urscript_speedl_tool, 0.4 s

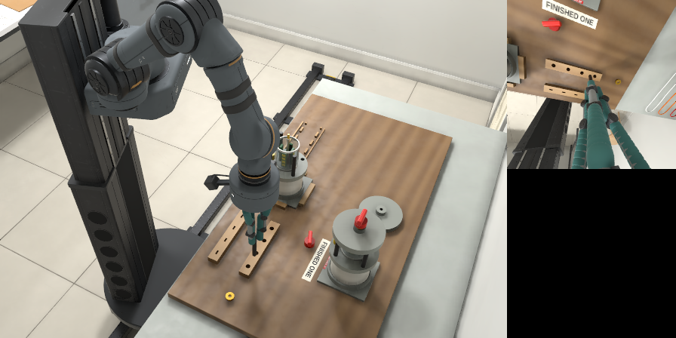R 2 936 698, 0 100 0, 53 0 -85, 8. Base. Camera 1070, 0 72 70, 100 0 0

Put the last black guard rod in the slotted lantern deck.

speedl(in_tool([0.192, -0.060, -0.082, 0.01, 0.01, -0.22]), a=5)
rq_move(255)
set_base([0.000, 0.000, 0.000])
